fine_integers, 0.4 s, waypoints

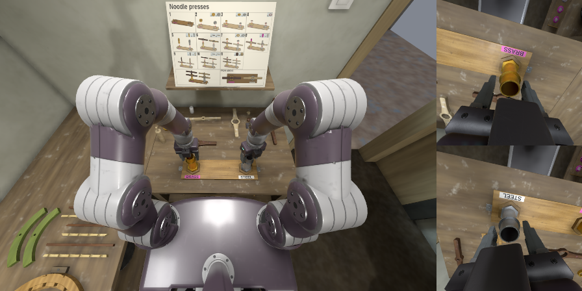R 348 -146 130, -1 0 -100, -35 94 0, 57. L 351 132 130, 0 0 -100, -5 100 0, 56. Base. Head 0 57. Camera 12 0 753, 54 0 -84, 0 -100 0
34803,-14585,13012,5616,-30827,53,5690,35059,13213,13032,815,-31376,-41,5646,0,0,0,11,9935

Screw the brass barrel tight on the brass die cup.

34793,-14569,13025,11794,-29038,2,5690,34960,13315,12954,7159,-30544,-26,5646,-15,1,0,-9,9933
